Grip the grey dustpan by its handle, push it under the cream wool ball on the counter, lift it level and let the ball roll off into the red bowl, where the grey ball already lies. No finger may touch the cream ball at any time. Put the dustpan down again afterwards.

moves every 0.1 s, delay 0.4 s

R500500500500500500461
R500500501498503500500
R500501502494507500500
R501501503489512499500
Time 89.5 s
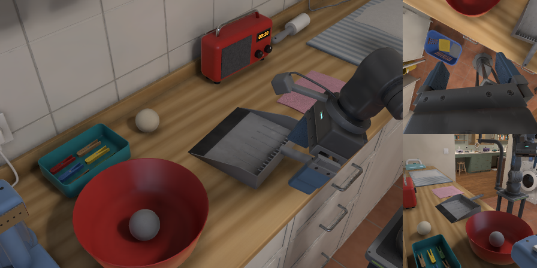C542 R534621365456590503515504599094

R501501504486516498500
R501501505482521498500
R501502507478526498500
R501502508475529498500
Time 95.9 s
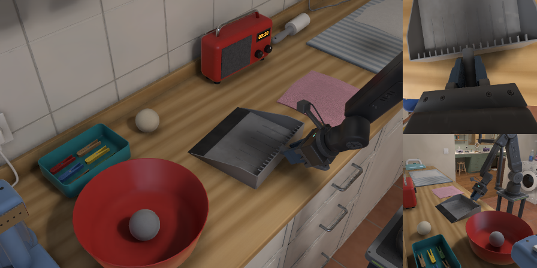C542 R552687436446573542561500579022

R476481495500501500500
R468476492500502500500
R461478488499504500500
R460484485498505499500
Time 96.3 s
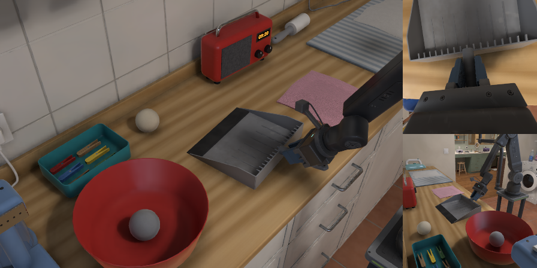C542 R551686435447574541561500579022

R468493486498504499500
R479497492500503500500
R484499496501503501500
R485499495502503501500
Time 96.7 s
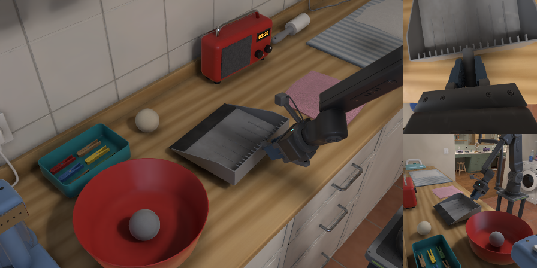C542 R537678431451576543565500576022

R485500494501503501500
R485503493499503500500
R485504493499503500500
R490503495500502500500
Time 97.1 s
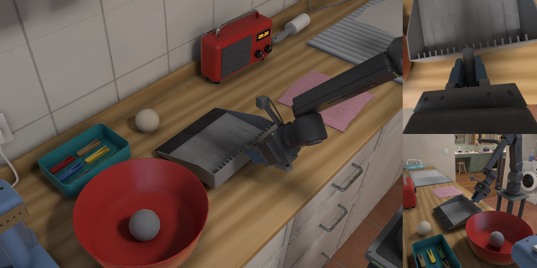C542 R528678427454577544569500573022

hold
hold
hold
hold
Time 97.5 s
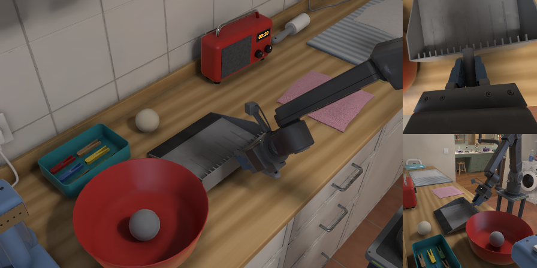C542 R522680424457578545572500569022

hold
R499497501
hold
hold
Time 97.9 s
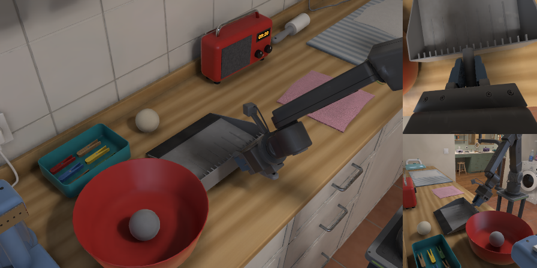C542 R521680424457578545572500569022

hold
R494502509
R487506518
R481507524500501501500
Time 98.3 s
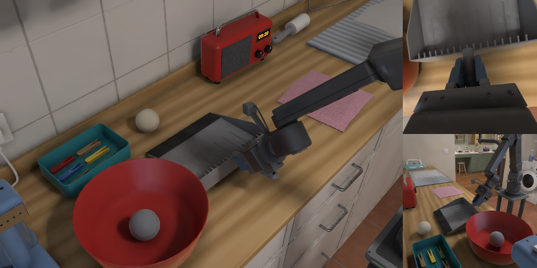C542 R521680424457578545572500569022

R478504527
R476501529
R475500528
R474499529
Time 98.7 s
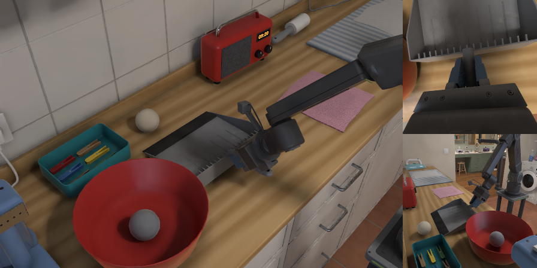C542 R518682428457578545572500569022

R472498530
R472498531
R473498530
R479497524
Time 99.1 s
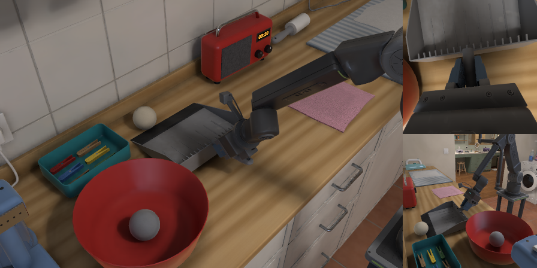C542 R507683440457578545573500568022

R486497516
R493498508504500503500
R499500502506500505500
R501500499506500506500
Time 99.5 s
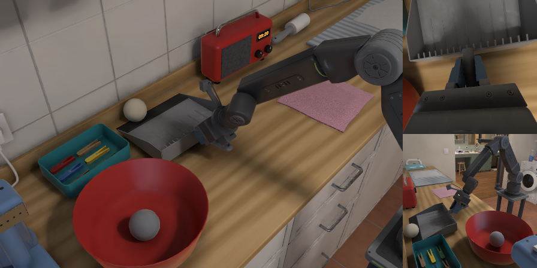C542 R496684452457579544573501569022

R501500498504500505500
R501500498503500503500
R501499499504500503500
R501499500504500503500
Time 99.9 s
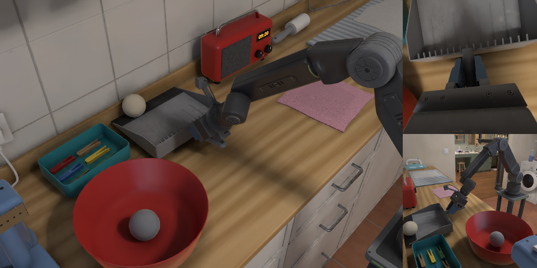C542 R494684455454575548573500569022

R500499501503500503500
R500500501503500503500
R500499501503500503500
R500498500503500503500
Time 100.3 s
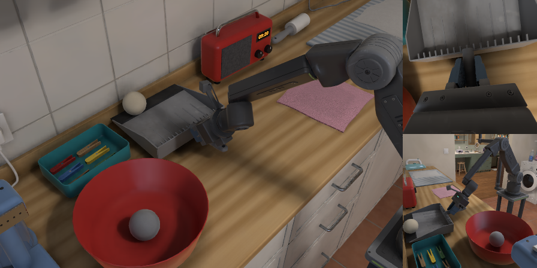C542 R494684454451570552573500569022

R499498500503501503500
R499499501504501503500
R499498501504500503500
R501492498502498503500
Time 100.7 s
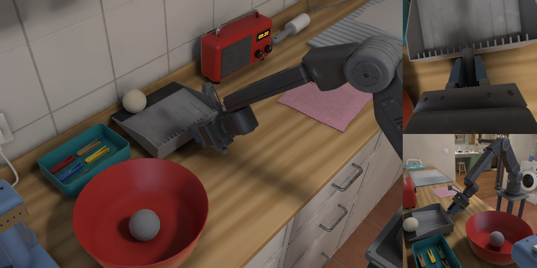C542 R495685454449567554573501569022

R505484496501497502500
R510477493501495501500
R514470491501492501500
R518464488502488501500
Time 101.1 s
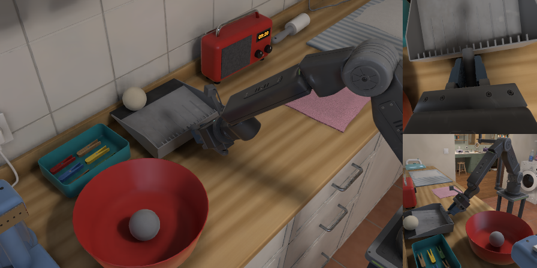C542 R495685454446563556572500569022

R522461485502486501500
R525464482501484501500
R526470481501482501500
R525477480501480502500
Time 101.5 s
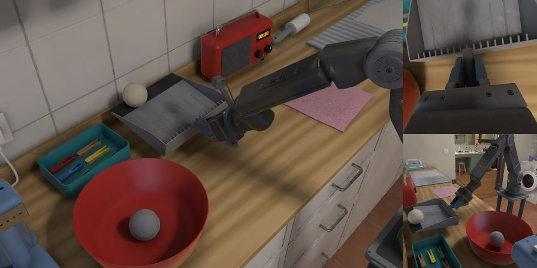C542 R500675450441563550565501576022

R524483480501480501500
R524489480500480500500
R523493480500481501500
R523495480501481502500
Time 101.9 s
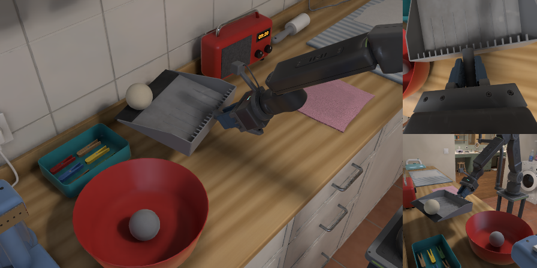C542 R511663443430563534544500590022

R522497480501481502500
R519498482500483501500
R516499485500486501500
R511499488500489502500
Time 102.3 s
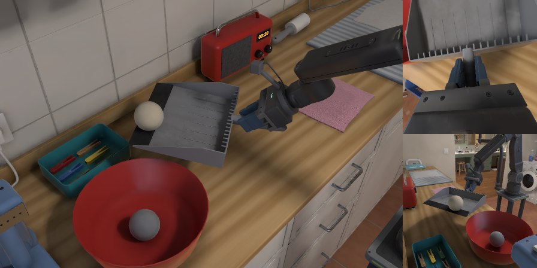C542 R521659434424564512516500599022

R508499492500492502500
R504499496
hold
hold
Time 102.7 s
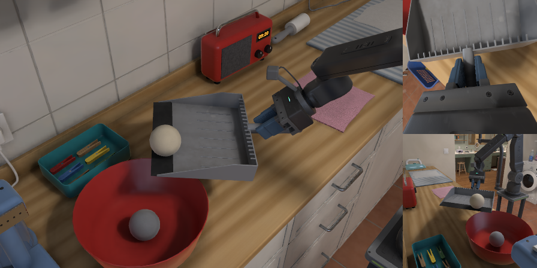C542 R529658427423564494492500600022

hold
R500499500499500502500
R499497499499500499500
R499494499500500494500
